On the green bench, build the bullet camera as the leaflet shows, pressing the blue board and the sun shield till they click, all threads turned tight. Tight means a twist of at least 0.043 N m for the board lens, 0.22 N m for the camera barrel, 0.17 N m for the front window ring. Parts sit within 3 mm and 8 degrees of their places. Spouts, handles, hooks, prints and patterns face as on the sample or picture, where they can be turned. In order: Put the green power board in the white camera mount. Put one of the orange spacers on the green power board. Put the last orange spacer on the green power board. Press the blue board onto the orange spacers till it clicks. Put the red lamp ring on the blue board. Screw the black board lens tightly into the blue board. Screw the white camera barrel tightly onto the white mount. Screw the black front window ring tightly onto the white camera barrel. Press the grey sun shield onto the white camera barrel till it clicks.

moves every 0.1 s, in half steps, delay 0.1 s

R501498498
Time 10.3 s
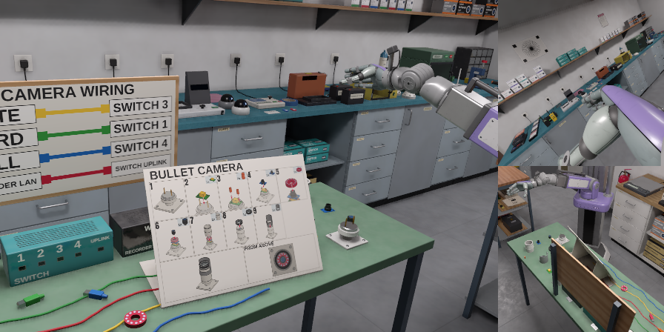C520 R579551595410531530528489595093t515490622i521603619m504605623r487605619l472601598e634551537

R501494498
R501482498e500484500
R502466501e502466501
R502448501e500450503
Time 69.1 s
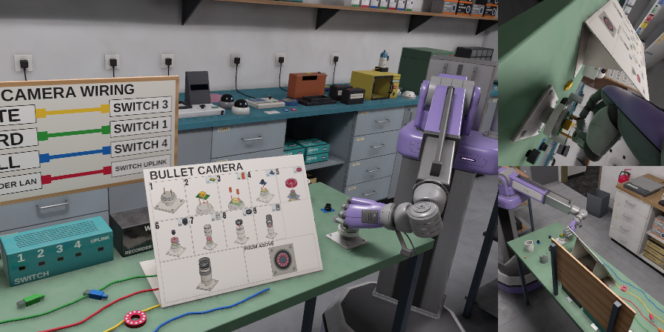C520 R577633522484535592401500483000t518539604i519555604m507532572r492529566l483531559e621605504

R499510502500510500500
R499514502500512500500
R499512502500512500500
R499506502
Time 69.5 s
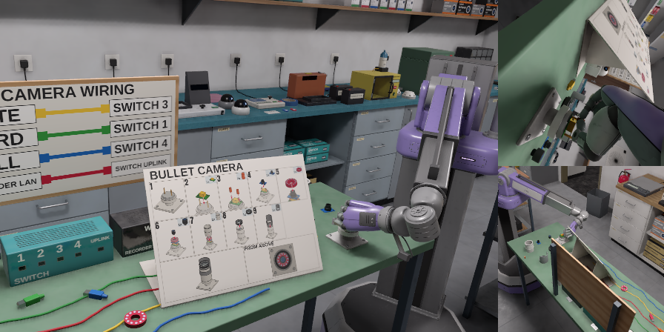C520 R577635522490535593401500489000t517539603i519555604m507532572r492529566l483531559e619606502

Rt501504498m500500501
hold
Ri501495497
hold
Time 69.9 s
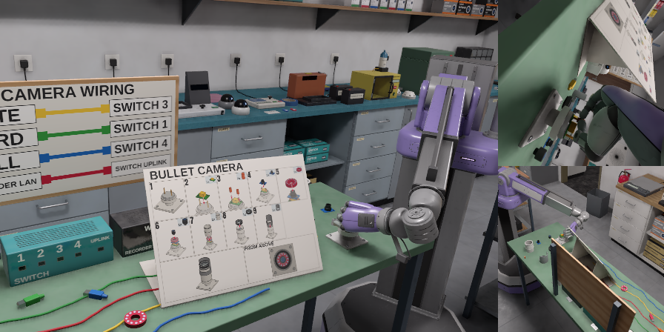C520 R577635522492535593400500492000t516539603i519555604m507532573r492529566l483531559e618607501

Rt501502499i500498499r500500499
Rt500501500i500501500r500500499l501500500
Rt500499500r499500500l499500500
Rr499500500l500500501
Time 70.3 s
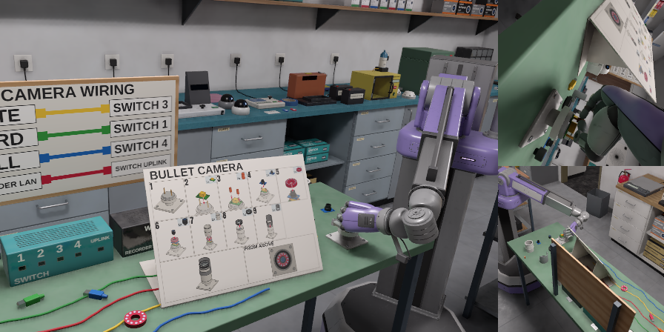C520 R577635522492535593400500492000t515539603i519555604m507532573r492529566l483531559e618607501

Rt501498500i500501500r501500500l500500501
Rt501498501i500502501r501500500l501500500
Rt500494500i499505501l501500501
Rt502492502i499506501m500501507r499500503l500500506
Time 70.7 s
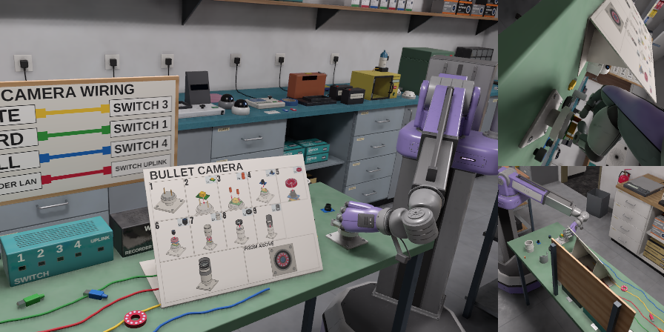C520 R577635522492535593400500492000t515537603i519557604m507532573r493529567l483531559e618607501

Rt502492502m500501505l500501505
Rt503494501m500501504r499500503l500501505
Rt504497501m500501503r500501503l500501505
Rt501502500r500501503l500501504
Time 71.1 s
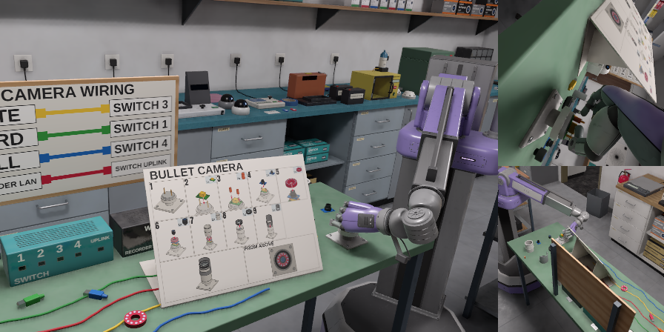C520 R577636522492535593400500492005t517528604i518563605m507533579r492529571l482531564e618607501

Rt500504499m500501503r500501503
Rt499504499m500501503r499501503l500501502
Rt500504499m499501503r499501503l500501502
Rm499501503r500501503
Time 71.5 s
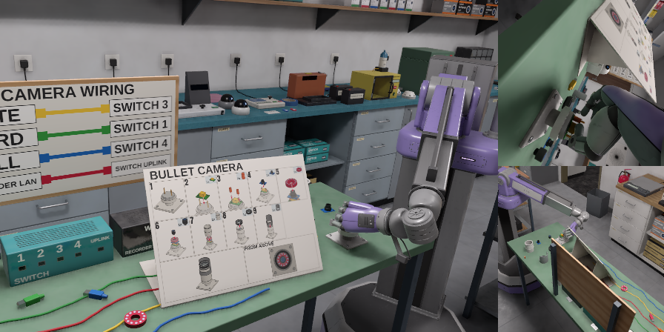C520 R577635522492535593400500492002t517531604i518563605m507534583r491531576l482532567e618607501

Rm500501503
Rm500501503r500500501l501500503
R500496503t500497501i500502500m500501502
R500482503t500495502i499503500l500500501
R496464507497498497500t499494502
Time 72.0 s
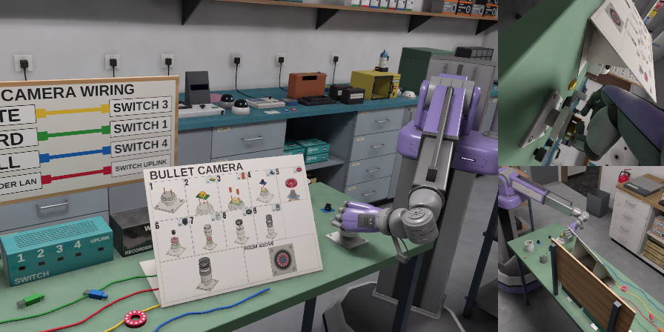C520 R577635522492535593400500492001t518533603i518563605m506536586r491531579l482533570e618607501

R481454528490494487500t500497500
R465454554482486474500t500500499l500500501
R444464578473478464500
R430478588467470461500
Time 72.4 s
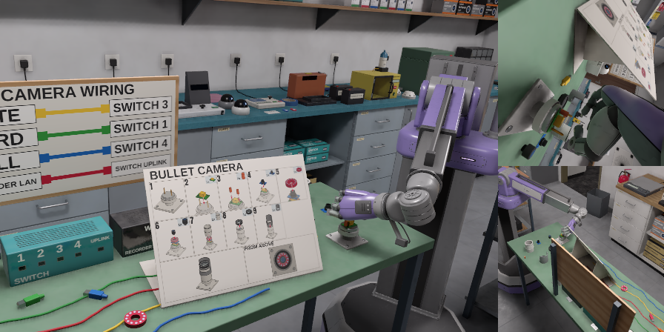C520 R574629527492541591401508487007t518529604i518566605m506536587r491531579l482533570e615597508

R421490593463466460500
R416494592460462463500
R415498590459460468500
R415502590461458472500
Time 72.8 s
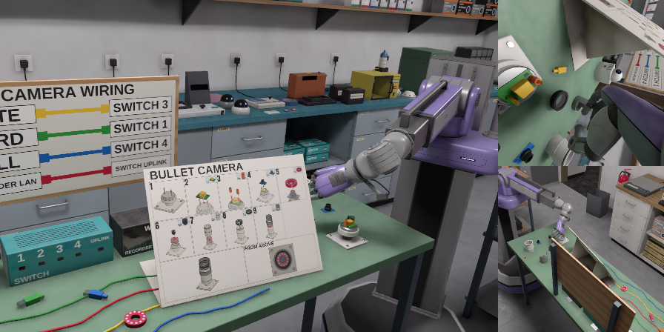C520 R561627541488560579409525467006t518529604i518566605m506536587r491531579l482533571e604581537

R416506592460454476500
R418508593460450479500
R425514597459448483500
R429522602459446486500
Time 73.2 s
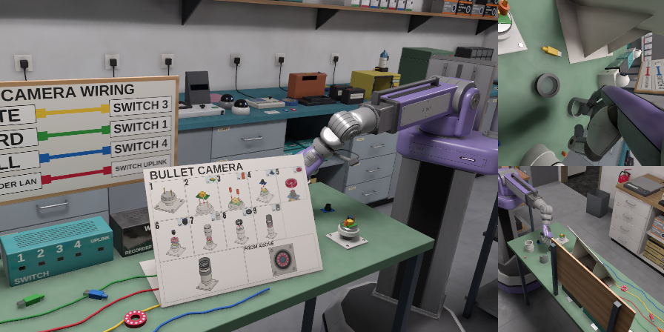C520 R544628559481583553431527433006t518529604i518566605m506536587r491531579l482533571e590575568

R440530607462446492500
R452538606464446496500
R469542595470452501500
R485542576476460503500
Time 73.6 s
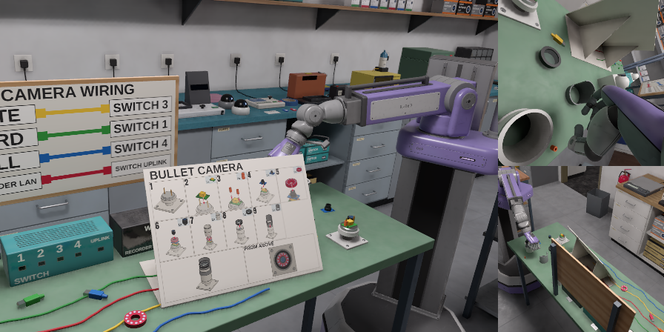C520 R532634578474594523462511408006t518529604i518566605m506536587r491531579l482533571e576579600

R498534548487474502500
R502524525494486500500
R502512507
R502504501
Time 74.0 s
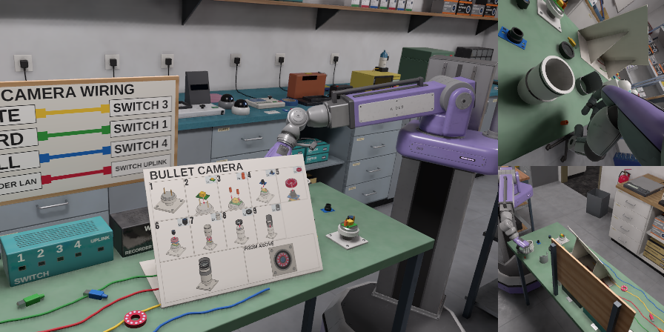C520 R530641588470595506480500402006t518529604i518566605m506536587r491531579l482533571e571587616

R500500500500500500500
hold
hold
hold
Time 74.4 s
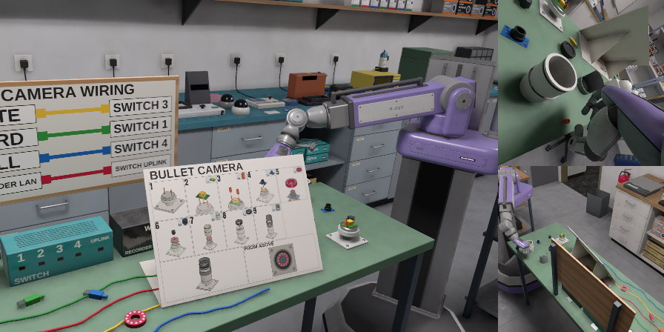C520 R530642588470595506481500402006t518529604i518566605m506536587r491531579l482533571e571588617

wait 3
R503500500
R504500498
hold
R501498498
hold
hold
R500510500
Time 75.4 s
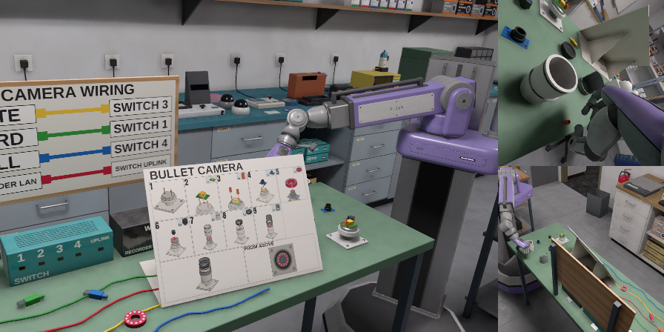C520 R530642588470595506481500402006t518529604i518566605m506536587r491531579l482533571e571587616

R499522502
R499534502
R499538502
R500532500
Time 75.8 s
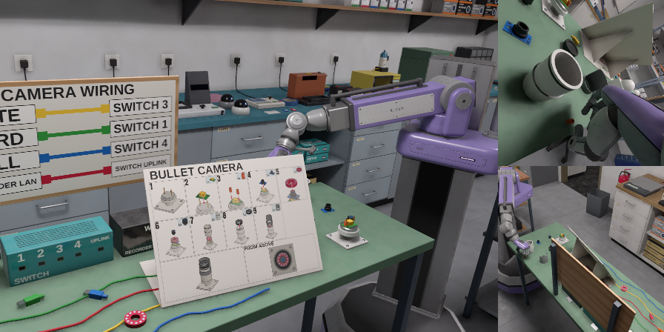C520 R530645588470595506481500402006t518529604i518566605m506536587r491531579l482533571e571591616

R503522500
R503510500
hold
R500500500
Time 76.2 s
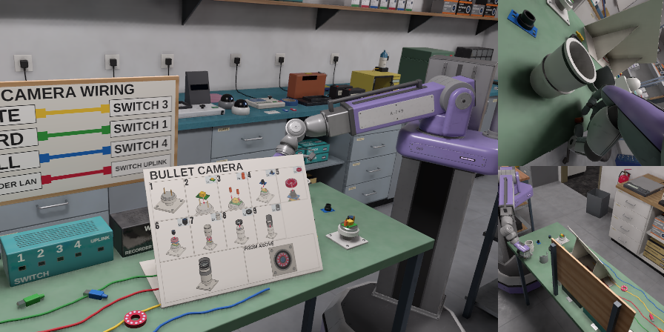C520 R530650588470595506481500402006t518529604i518566605m506536587r491531579l482533571e571595616

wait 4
Rt500503500i500497500
Rt500505500i501495499
hold
Rt500503500i501495499
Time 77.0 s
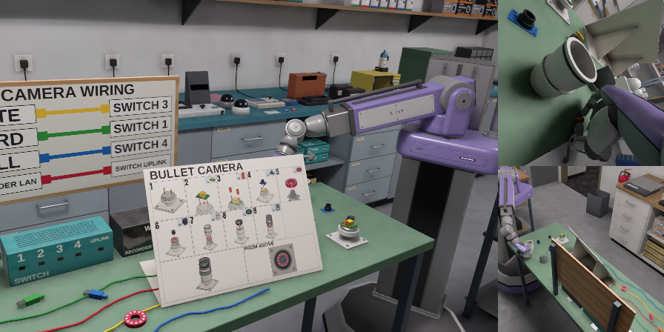C520 R530651588470595506481500402001t518533604i518562604m506536587r491531579l482533571e571595616

Ri501496499
Rt500502500i500496499
Rt500503500i500496499
Rt500503500i500496499
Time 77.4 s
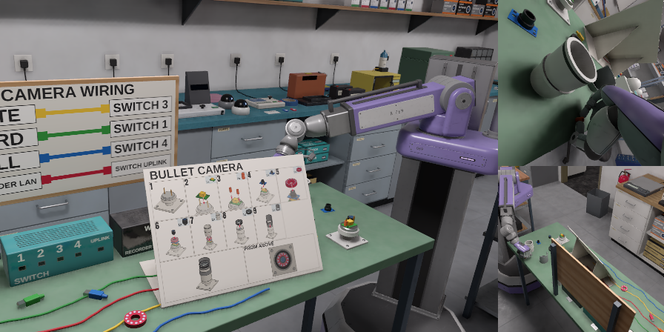C520 R530651588470595506481500402000t518536604i519557603m506536587r491531579l482533571e571595616

Rt500500499i500499500r500500499
Rt501502498i501498499m500499497r500499496l501499497
Rm500498496
Rt500504498i500497498m500498496r500499496l502499496
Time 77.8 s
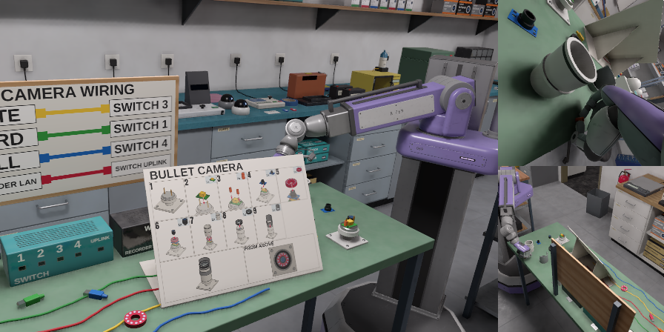C520 R530651588470595506481500402000t518537604i520556603m506535585r491531577l482532569e571595616

Ri500496498m500498496r500499496l502499496
Rm500498496r500499496l501499496
Rm500499496r500499496l501500497
Rr500499496
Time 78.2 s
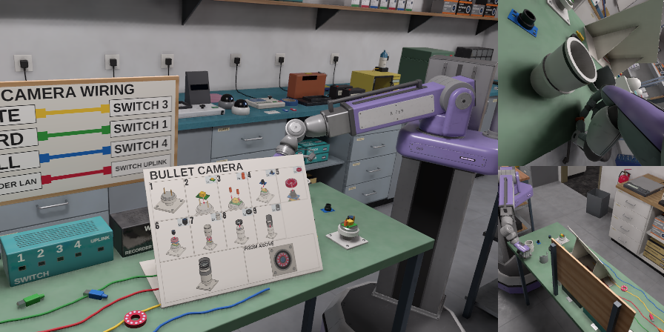C520 R530651588470595506481500402000t517537604i519556603m506533579r492529572l483531563e571595616

Rm500500497r500500496l501500499
R502496501
R502482501
R502466494500498500500
R509450471501488498500
R520442443504476498500
